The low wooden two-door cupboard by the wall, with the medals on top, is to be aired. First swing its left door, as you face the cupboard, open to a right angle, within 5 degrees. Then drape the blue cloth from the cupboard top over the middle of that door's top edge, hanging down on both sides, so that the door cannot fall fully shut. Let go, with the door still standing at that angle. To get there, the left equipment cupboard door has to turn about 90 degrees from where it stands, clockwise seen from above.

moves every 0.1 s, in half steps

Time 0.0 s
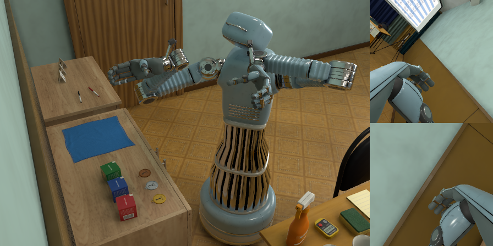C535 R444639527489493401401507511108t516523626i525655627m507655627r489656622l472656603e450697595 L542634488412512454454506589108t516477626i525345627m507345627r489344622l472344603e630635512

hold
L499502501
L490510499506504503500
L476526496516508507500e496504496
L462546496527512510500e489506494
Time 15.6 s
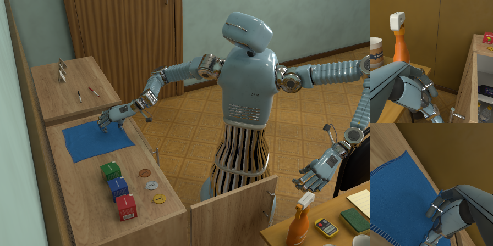C535 R408740583482594530405491469060t516551628i525627627m506627627r489628622l473631606e464707656 L608731492452576544554486583045t516441627i525380628m506380627r489379622l473377606e679644551

R501504499 L526456528
R501502499 L516478518
L506492508
hold
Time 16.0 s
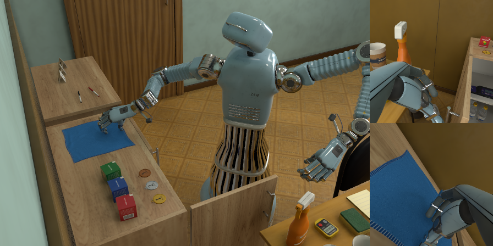C535 R408741582482594530405491469060t516551628i525627627m506627627r489628622l473631606e465707656 L612724495451575544554486583045t516441627i525380628m506380627r489379622l473377606e676635555

L501502501500500500500
hold
L500500500
hold
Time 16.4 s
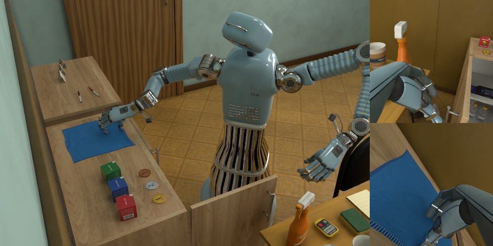C535 R408741582482594530405491469060t516551628i525627627m506627627r489628622l473631606e465707656 L612724496451576544554486583045t516441627i525380628m506380627r489379622l473377606e676636555

R499502501
hold
R501504501500502500500
R501504501
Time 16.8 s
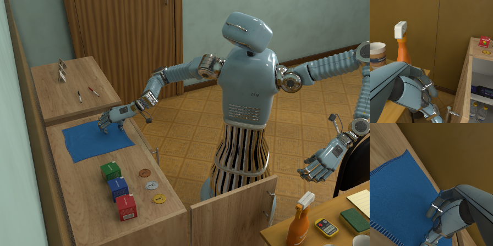C535 R408741583482594530405491469060t516551628i525627627m506627627r489628622l473631606e465707656 L612724495451575544554486583045t516441627i525380628m506380627r489379622l473377606e676636555

R500504500
R500504500
R500506500t500499499
Rt501499499
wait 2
Rt501498500
R499506501t501497500
hold
Rt502498500
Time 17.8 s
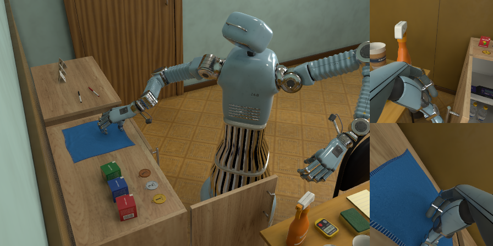C535 R408741582482594530405492470060t516551628i525627627m506627627r489628622l473631606e465708656 L612725495451575544554486583045t516441627i525380628m506380627r489379622l473377606e676636555

R501508501
Rt502498500
hold
R501506501
hold
Rt502498500
hold
Rt502499500i500499500m500499500r500499500l500499500
Rt501505500i500495500m500495500r500495500l500495500
Rt500505500
Rt500505500i500495500m500495500r500495500l500495500
Rt500505500i500495500m500495500r500495500l500495500
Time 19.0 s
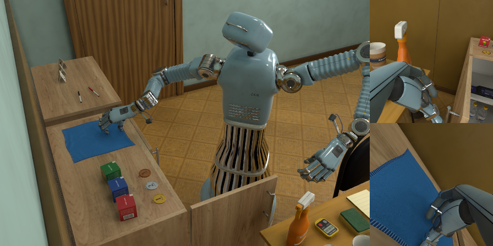C535 R408742582482594530405492470052t515554628i525622627m506622627r489623622l473626606e465708656 L612725495451575544554486583045t516441627i525380628m506380627r489379622l473377606e676636555

R499506501t501505500i500495500m500495500r500495500l500495500
Rt501505500i500495500m500495500r500495500l500495500
Rt501505500i500495500m500495500r500495500l500495500
Ri500495500m500495500r500495500l500495500
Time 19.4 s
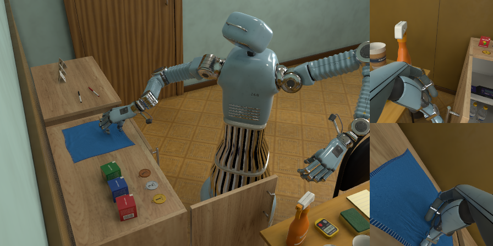C535 R408742582482594530405492470041t515559627i525616627m506616627r489617622l473619606e465708656 L612725495451575544554486583045t516441627i525380628m506380627r489379622l473377606e676636555

Rt501504499i500495500m500495500r500495500l500495500
R499508501t501499500i500495500m500495500r500495500l500495500
Ri500495500m500495500r500495500l500495500
Ri500495500m500495500r500495500l500495500
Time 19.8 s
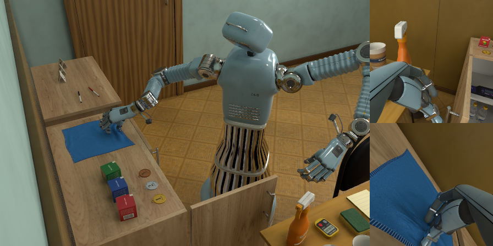C535 R408742582482594530405491470033t516560627i525611627m506609627r489610622l473613606e465708656 L612725495451575544554486583045t516441627i525380628m506380627r489379622l473377606e676636555

Ri500495500m500495500r500495500l500495500
Ri500495500m500495500r500495500l500495500
Ri500495500m500495500r500495500l500495500
Ri500495500m500495500r500495500l500495500
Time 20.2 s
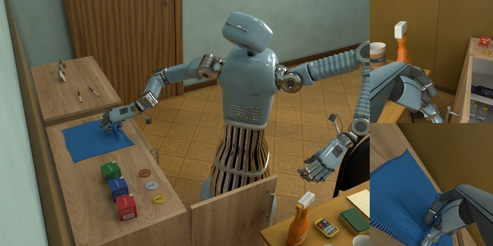C535 R408742582482594530405491470028t515560627i525606627m506603627r489604622l472606606e465708656 L612725495451575544554486583045t516441627i525380628m506380627r489379622l473377606e676636555

Ri500495500m500495500r500495500l500495500
Ri500495500m500495500r500495500l500495500
Rt501497499i500495501m500495500r500495500l500495500
R497512503i500495500m500495500r500495500l500495500
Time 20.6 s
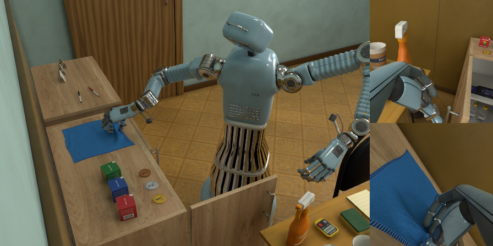C535 R408741582482594530405492470024t515559628i525600627m506597627r489598622l472600606e465708655 L612725495451575544554486583045t516441627i525380628m506380627r489379622l473377606e676636555

R497510503i500495500m500495500r500495500l500495500
R499508504i500495500m500495500r500495500l500495500
R500506503i500495500m500496500r500495500l500496500
Ri500495500
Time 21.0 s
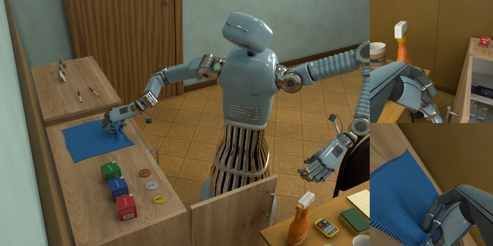C535 R408741582482594530405492470018t515558628i525594627m506591627r489591622l472594606e464708655 L612725495451575544554486583045t516441627i525380628m506380627r489379622l473377606e676636555

Rt501503502i500499500m500501500
Rt502522496i499496498m500498499
Rt503531491i498491496m500495498
R497508503t503532487i497488495m499493497
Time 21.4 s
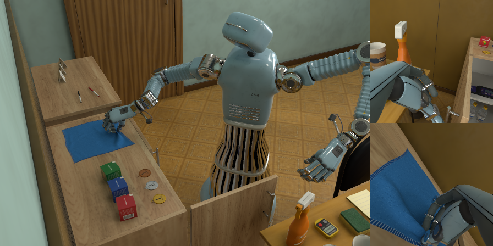C535 R408742582482594530405492470000t516575625i524589625m506588626r489590622l472593606e465708656 L612725495451575544554486583045t516441627i525380628m506380627r489379622l473377606e676636555

Rt502519491
Rm499494498
Rt502515493i497491497m500495498
Rt502511495i498493498m501496499
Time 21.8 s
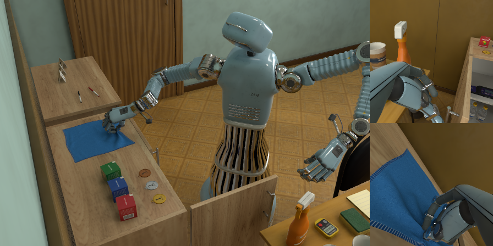C535 R408742583482594530405491470000t516578624i524589625m505587626r489590622l472593606e465708656 L612725495451575544554486583045t516441627i525380628m506380627r489379622l473377606e676636555

Rt502514493i498491497
Rt502512495i499492498
Rt502510496i498494499m499497499
Rt502512495i498492498m499496498
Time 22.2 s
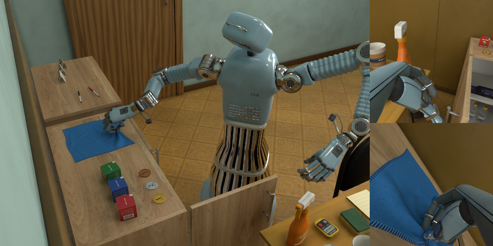C535 R408742583482594530405491470000t516578624i524589626m507588627r489590622l472593606e465708656 L612724495451575544554486583045t516441627i525380628m506380627r489379622l473377606e676636555

Rt502515493i497491497m499495497
Rt503517492i498489497m500494497
hold
hold
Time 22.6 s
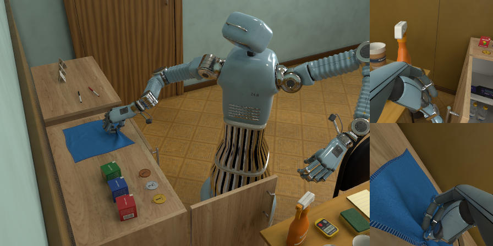C535 R408742583482594530405491470000t516578625i527589626m508588627r489590622l472593606e465708656 L612724495451575544554486583045t516441627i525380628m506380627r489379622l473377606e676636555

Rt502517492
Ri494491497
R500500500
R500494500
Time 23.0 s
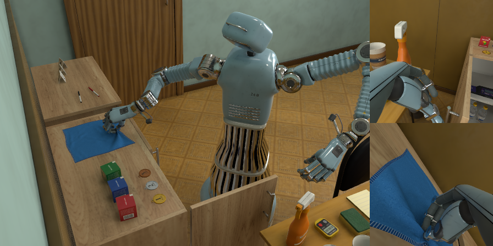C535 R408742583482594530405491470000t516579624i524590626m508589628r489590622l472593606e465708656 L612725495451575544554486583045t516441627i525380628m506380627r489379622l473377606e676636555

R496478499499498501500t502515492i498489496
R489458497496494501500t503511495i499491497m498496498
R480440494492490503500t503506498i499493498m498498499
R469426492487484504500t502504499i499495498m499498499
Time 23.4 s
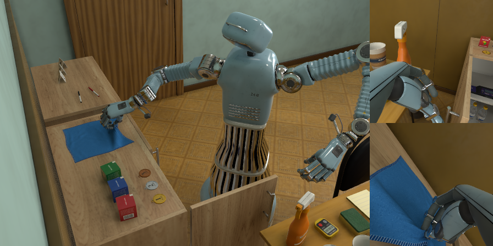C535 R406733582480594526407489466000t515581624i524590627m506588627r489590622l472593606e464705657 L612724495451575544554486583045t516441627i525380628m506380627r489379622l473377606e676636555

R462418487483480506500t503506498i499493498
R460414486482478504500t502509496i498492497m500496498e503478520
R462412487480476506500t502511495i497491496e501478516
R465410485480476506500t503513493i497489495m499495497
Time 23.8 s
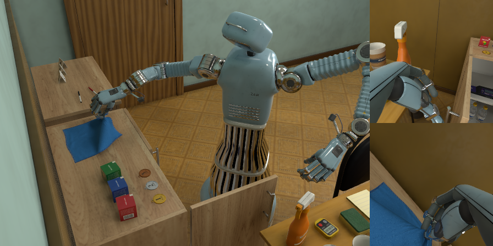C535 R397715578474596509414481453000t515581624i524590627m507588627r489590622l472593606e465700661 L612725495451575544554486583045t516441627i525380628m506380627r489379622l473377606e676636555

R469410483480478506500t503515493i497488495m499494497
R473408482480478506500t503513493
R477408480479478507500i498489495
R484406479479478507500t504511494
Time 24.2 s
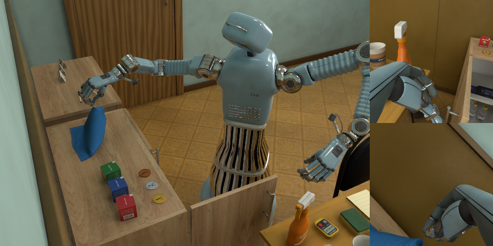C535 R391694573470595490424470442000t515584622i521589627m506589627r489590622l472593606e463697660 L612724495451575544554486583045t516441627i525380628m506380627r489379622l473377606e676636555

R490410479480478506500
R496416479482478504500t501491504i502501500m501500500
R500448486489486503500t501493504i501503500m501504500r500504500l500502500
R500482494i500505500l500504500
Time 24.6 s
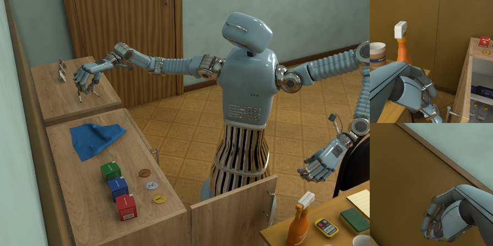C535 R389677568470592474434461436000t516579625i525590627m507590627r489590622l472593606e460693657 L612725495451575544554486583045t516441627i525380628m506380627r489379622l473377606e676636555

Rt500497502
Rt500498500
R500500500t500498500
Ri500498500m500499500
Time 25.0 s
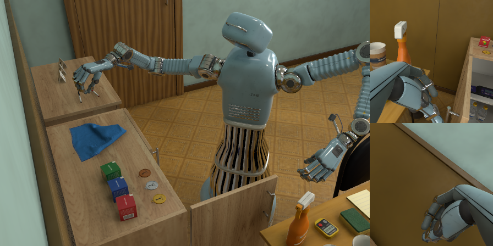C535 R389677568470592474434460436001t516576626i524594627m507593627r489594622l472597606e459693657 L612725495451575544554486583045t516441627i525380628m506380627r489379622l473377606e676636555

Rt501507498i499493498m499496499
Rt502516493i498488495m499494497
R503504503t502516493r500501500l500501500
R509514506504502499500t501505499i500503500m500506501r500509501l500508501
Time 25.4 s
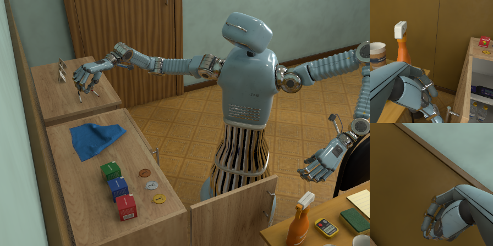C535 R389678568470592474434460436000t516582624i525589625m506589625r489594622l472597606e460693657 L612725495451575544554486583045t516441627i525380628m506380627r489379622l473377606e676636555

R514528508510506499500t500486504i500520502m500518502r500513501l499516501
R526550514518510498500t500482503i501526502m500523502r500518500l499518500
R533566518523514497500t499479502i501524501r500513500l501516499
R535574521525516497500i500512500m500513500r500512499l501510499
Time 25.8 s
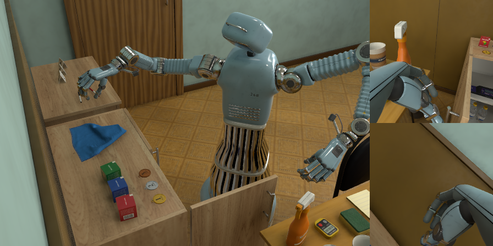C535 R394688571470594488429469437030t516566627i526614628m506611628r489612623l471616607e462695660 L612725495451576544554486583045t516441627i525380628m506380627r489379622l473377606e676636555

R537576520525516497500
R537572520525516497500t500497501
R534570520525514497500t500497499
R534572520524514496500t501503498
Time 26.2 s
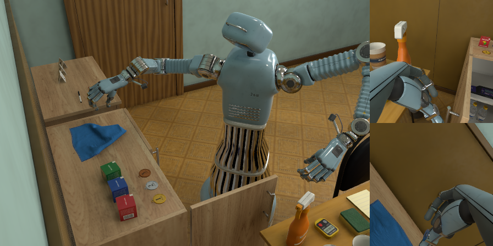C535 R402704577471595509421481441044t515557629i525618628m506618627r489619622l472621606e464695663 L612725495451576544554486583045t516441627i525380628m506380627r489379622l473377606e676636555

R530568518521514496500e500490506
R523550514517510497500
R514530508513506499500
R507514504
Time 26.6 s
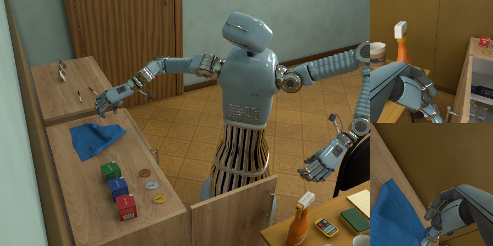C535 R407716581474594524416490446042t516560628i525618628m506618627r489619622l472621606e464694663 L612725495451576544554486583045t516441627i525380628m506380627r489379622l473377606e676636555

R503502500
hold
hold
R487502493t500496500i500504500m500504500r500504500l500504500
